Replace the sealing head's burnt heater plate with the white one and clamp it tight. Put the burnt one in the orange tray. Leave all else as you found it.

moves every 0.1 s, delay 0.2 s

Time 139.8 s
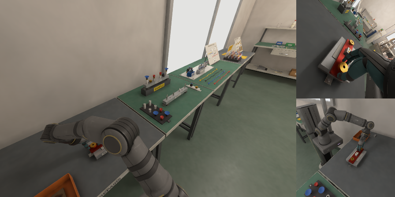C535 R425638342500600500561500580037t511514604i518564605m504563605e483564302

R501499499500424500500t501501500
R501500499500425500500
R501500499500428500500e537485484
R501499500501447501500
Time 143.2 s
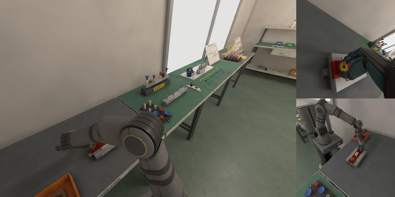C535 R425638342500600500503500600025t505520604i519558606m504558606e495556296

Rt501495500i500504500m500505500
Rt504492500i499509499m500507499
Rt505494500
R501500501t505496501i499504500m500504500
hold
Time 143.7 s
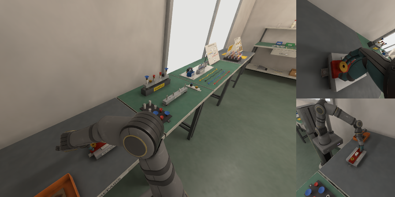C535 R425638342500600500503500600038t509514604i518565605m504564605e495556296

Rt502500500
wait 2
R500490501t501499500
R502480502500496500500
R510473510500479500500
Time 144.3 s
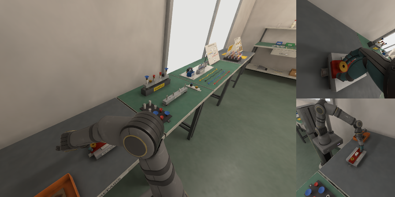C535 R426638342500600500503500600040t512513604i518566605m504566605e495556296

R519474518499460500500
R523480522500451500500
R523487522501451501500
R521493521501455501500
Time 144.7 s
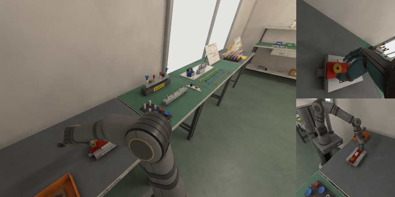C535 R429631345500600498480502598041t513512604i518566605m504566605e504552289

R519496521501458501500
R518497521502459500500
R518498520502459501500e514502518
R517498519501458501500
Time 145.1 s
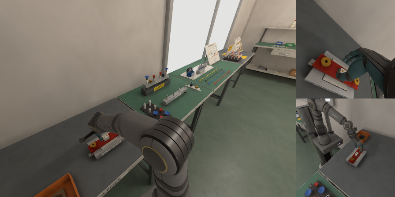C535 R435629351500600498436502577041t513512604i518566605m504566605e508551286

R520499522500450501500
R524499526500441501500
R528502529500436502500
R530506530501437502500
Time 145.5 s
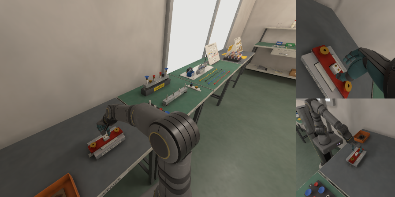C535 R441629357501600499408502539041t513512604i518566605m504566605e515553298

R526513525501447502500
R520520519501459501500
R512524511500474500500
R506524506
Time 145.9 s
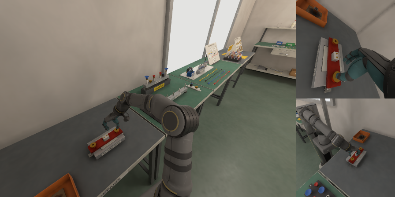C535 R449631365499600500403499477041t513512604i518566605m504566605e522565317

R502518502
hold
hold
hold
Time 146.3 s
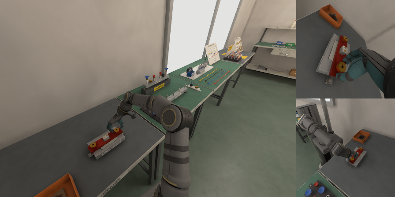C535 R451638367499600500408499460041t513512604i518566605m504566605e522570322

hold
R500499500500482500500t500502500i500498500m500498500
R500499500500464500500t500505500i500495500m500495500
R500500500500448500500i500495500m500495500
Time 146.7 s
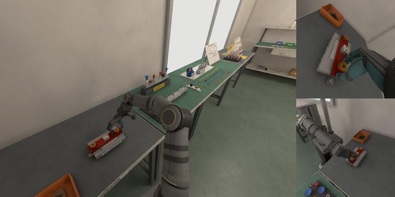C535 R451638367500600500411500454039t513513604i518565605m504565605e522571323

R501501501500446499500t500504500i500495500m500495500
R501501500500460499500t500504500i500495500m500495500
R501500500500479499500t500504500i500495500m500495500
R501499500500494500500t500504500i500499500m500495500
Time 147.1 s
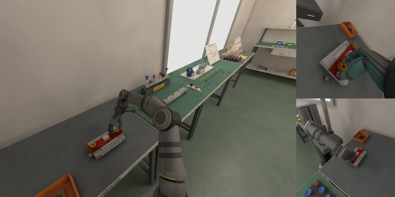C535 R451638367500600500443500418029t513518604i518560606m504559605e513581331

R501500500500502500500t500504500m500499500
R501500501500506500500t500504500
R501500500500510500500t500504499i500494499m500497499
R501500500500518500500t501512497i499488497m500493498
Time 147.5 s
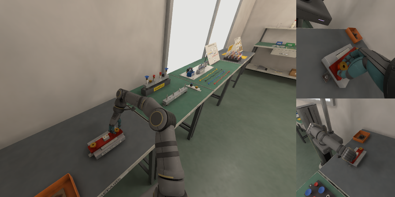C535 R451638367500600500446500416025t513521605i518560606m503558606e512582332

R501499500500529500500t502518494i499485496m500491497
R501499501500545500500t503520493i499485495
R500499501500559500500t504521493i499485495m501492497
R500499501500569500500
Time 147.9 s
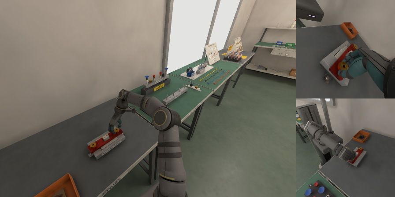C535 R451638367500600500422500438021t511523604i518557605m503555605e518577328

R501499501500574500500
R501499501500575500500t504514496i499490497m500496498
R501500501500574500500
R502500501501568500500t506515495
